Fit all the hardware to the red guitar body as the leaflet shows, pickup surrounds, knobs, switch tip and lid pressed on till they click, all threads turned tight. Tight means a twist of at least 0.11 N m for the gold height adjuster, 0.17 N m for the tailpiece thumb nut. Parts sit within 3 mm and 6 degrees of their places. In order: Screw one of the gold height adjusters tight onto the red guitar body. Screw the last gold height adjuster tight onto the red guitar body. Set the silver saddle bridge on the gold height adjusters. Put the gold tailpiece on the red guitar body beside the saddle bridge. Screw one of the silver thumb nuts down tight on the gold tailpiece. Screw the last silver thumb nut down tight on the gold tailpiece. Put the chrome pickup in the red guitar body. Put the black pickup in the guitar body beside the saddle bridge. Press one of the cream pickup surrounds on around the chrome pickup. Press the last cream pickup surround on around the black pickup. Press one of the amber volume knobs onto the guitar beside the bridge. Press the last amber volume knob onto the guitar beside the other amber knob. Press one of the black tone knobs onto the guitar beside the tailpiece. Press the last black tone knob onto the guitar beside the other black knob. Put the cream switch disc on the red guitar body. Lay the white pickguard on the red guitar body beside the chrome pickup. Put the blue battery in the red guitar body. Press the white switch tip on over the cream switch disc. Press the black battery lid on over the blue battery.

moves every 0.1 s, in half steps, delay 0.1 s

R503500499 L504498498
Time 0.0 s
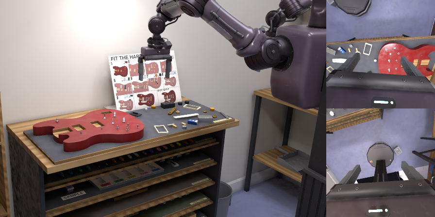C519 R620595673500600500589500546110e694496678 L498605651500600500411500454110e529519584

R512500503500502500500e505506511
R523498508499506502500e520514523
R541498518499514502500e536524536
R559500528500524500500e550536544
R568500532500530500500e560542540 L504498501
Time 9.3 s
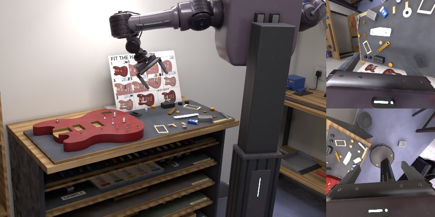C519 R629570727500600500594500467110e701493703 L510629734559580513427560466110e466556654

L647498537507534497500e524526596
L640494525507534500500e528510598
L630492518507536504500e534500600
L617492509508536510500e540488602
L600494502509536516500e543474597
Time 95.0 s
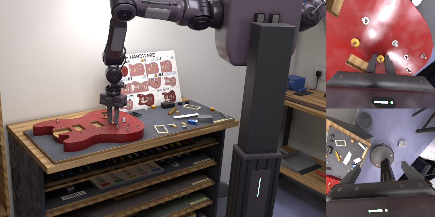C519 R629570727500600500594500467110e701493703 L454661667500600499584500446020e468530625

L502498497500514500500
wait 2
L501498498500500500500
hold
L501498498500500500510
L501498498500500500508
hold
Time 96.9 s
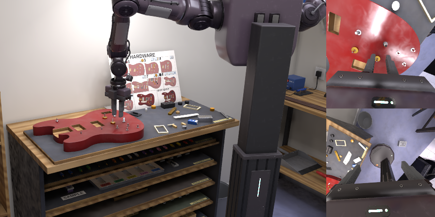C519 R629570727500600500594500467110e701493703 L464651672500600500583500444028e469527622

L611498558500478500500
L611500558500476500500
L612500556500476500500
L612498556500478500500
L612498556500478500500
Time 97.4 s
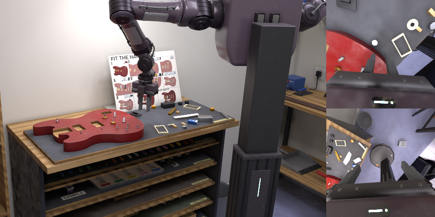C519 R629570727500600500594500467110e701493703 L497651689500600500594500465028e465540637

L611498558500478500500e501572602
L611498558500478500500
L611498558500476500500
L612500556500476500500
L612498556500476500500e551544631
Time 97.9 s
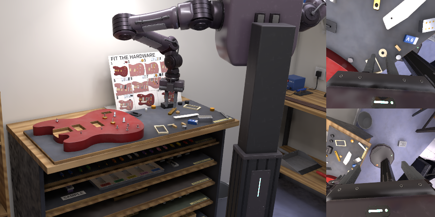C519 R629570727500600500594500467110e701493703 L527651706500600500599500486028e469559666

L613498555500476500500e562510644
L610498555500478500500e575488643
L610498555500478500500e588472634
L609498557500478500500e599466621
L609500557500478500500e607474599
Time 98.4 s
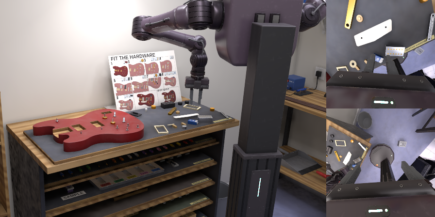C519 R629570727500600500594500467110e701494703 L557651722500600500600501507028e492556704

L608502554500478500500e611488578
L608510554501478498500e611504558
L604520553501480498500
L585540543501486498500
L560556529
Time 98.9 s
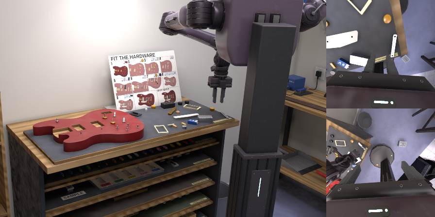C519 R630570727500600500594500467110e701494703 L584655736500600499597501525028e521559718

L530554513
L506542502
L495522497
hold
L498500496500498500500
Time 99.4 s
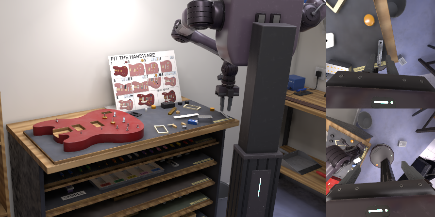C519 R629570727500600500594500467110e701493703 L589666739500600500597500526028e527564718

L499500497
hold
hold
hold
L495498497
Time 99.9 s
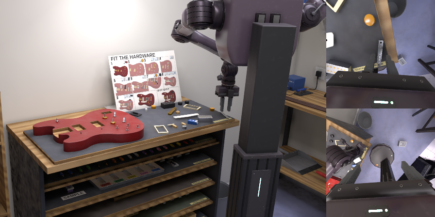C519 R630570727499600500594500467110e701494703 L590666739500600499596500527028e527564718

L493498496
hold
hold
hold
L499512497
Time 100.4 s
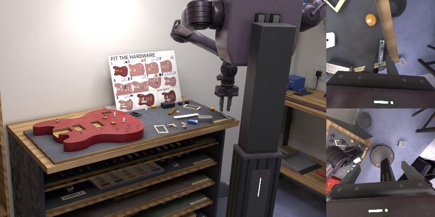C519 R630570727499600500594500467110e701494703 L589666739500600499596500527028e527564718

L499526497503502499500
L499528497
L497522498
hold
L498502496
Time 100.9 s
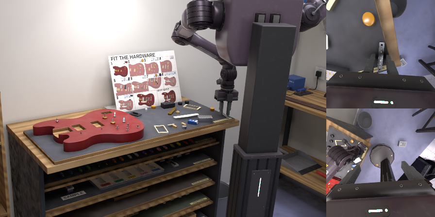C519 R630570727499600500594500467110e701494703 L589672739500600500597500526028e528567717

hold
L498500499500500500472
hold
L499498497
hold
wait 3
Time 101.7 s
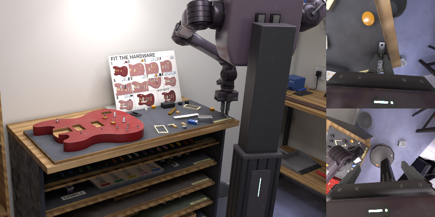C519 R630570727499600500594500467110e701494703 L589672739500600500597500526012e528567717

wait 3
L498482496
L498464496498500499500
L495438497
L486418493
L459416479500496500500
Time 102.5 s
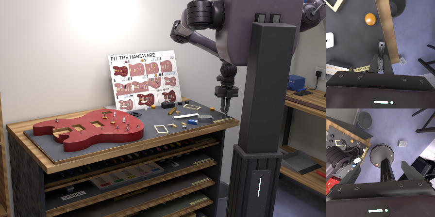C519 R630570727499600500594500467110e701494703 L588662739501600500597499526012e523561718

L430430465500494500500e422442493
L405456455499492502500e415442483
L392480449499492502500e405464465
L391494448500492500500e402484448
L391498448498492499500e401486435
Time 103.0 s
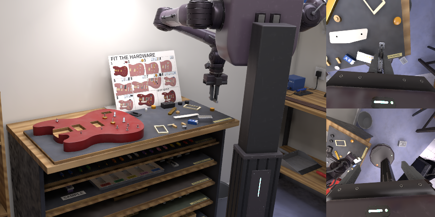C519 R629570727499600500594500467110e701494703 L566649728500600500595500532012e498550710

L392500446497492501500e407486427
L393500447500492500500e415488416
L392500449502490501500e418494401
L393500447500490500500e424488391
L393500447500492500500
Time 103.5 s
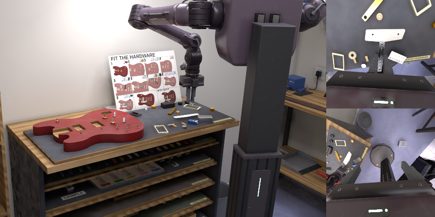C519 R629570727499600500594500467110e701494703 L536649715500600500592500540012e473546684

L392498449499492502500
L392498449499492502500
L394498450500492500500
L395500448500490500500
L393500447500490500500
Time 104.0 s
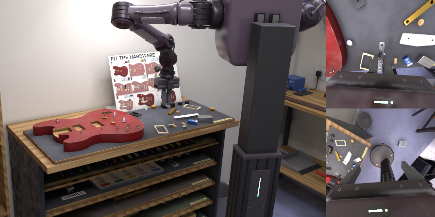C519 R629570727500600500594500467110e701493703 L506649701500600500588500547012e464542649

L394498450499492502500
L394498450499492502500
L394498450502492501500e520492417
L394498450502492501500e521494427
L395498448499490502500e519498447
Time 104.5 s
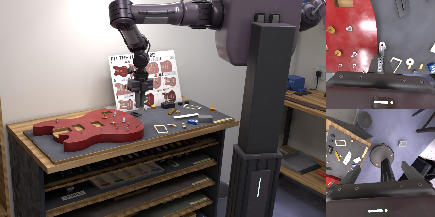C519 R629570727500600500594500467110e701494703 L476649687500600500584500554012e468539623

L397500449499492502500e515498464
L406504453500494500500
L420508461500496500500
L447516474
L473520486
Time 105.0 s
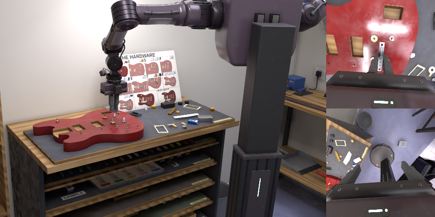C519 R629570727500600500594500467110e701494703 L450651675501600500581500559012e470538618

L492512494
hold
hold
hold
hold
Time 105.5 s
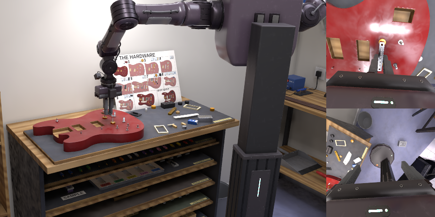C519 R629570727500600500594500467110e701494703 L448653674500600500581500559012e470538619

L501498498
L503498499
L507498500
hold
hold
hold
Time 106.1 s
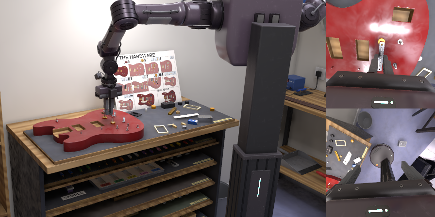C519 R629570727500600500594500467110e701494703 L449653674500600500581500559012e470538619

hold
L502500497500498500500
L504504498
L503508499
L501508498
L502508497
